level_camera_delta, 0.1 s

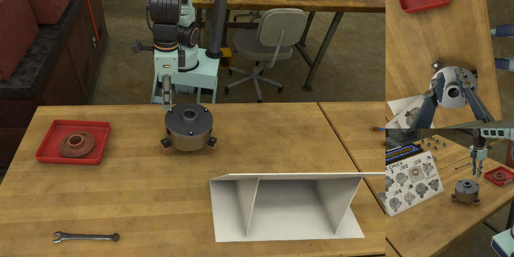R -51 531 616, 0 100 -1, -8 1 100, 28. Base. Camera 1583, 4 73 69, 100 -6 0

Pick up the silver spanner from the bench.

R486493460501450501500
